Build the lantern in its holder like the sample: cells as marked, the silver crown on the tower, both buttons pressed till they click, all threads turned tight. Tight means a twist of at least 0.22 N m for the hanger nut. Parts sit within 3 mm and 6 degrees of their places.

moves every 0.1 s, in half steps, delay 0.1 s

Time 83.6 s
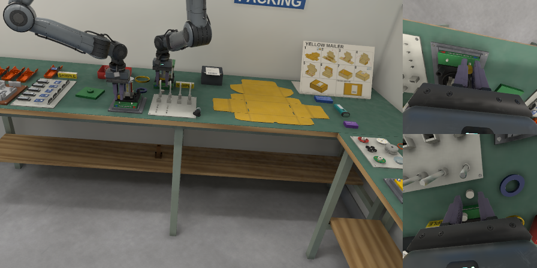C531 R463663642500600500400500500036e503576569 L420659584500600500400500500015e343571553

hold
hold
L500518500
L499532498
L501532496
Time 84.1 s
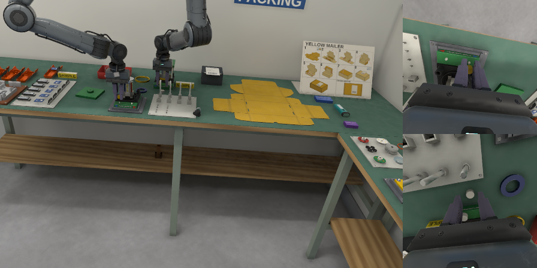C531 R463663642500600500400500500036e503576569 L420661585500600500400500500015e345571552

L501526498
L500516500
hold
hold
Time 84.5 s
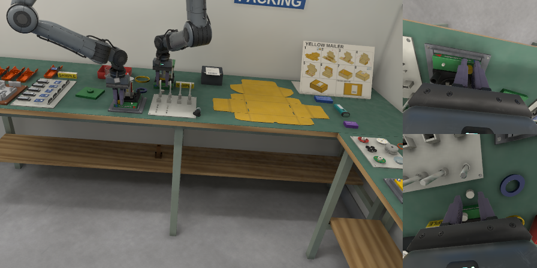C531 R463663642500600500400500500036e503575569 L420665584500600501400500500015e346571552

R502524499 L500502500
R501548498 L498500501
R499550498
R499542498
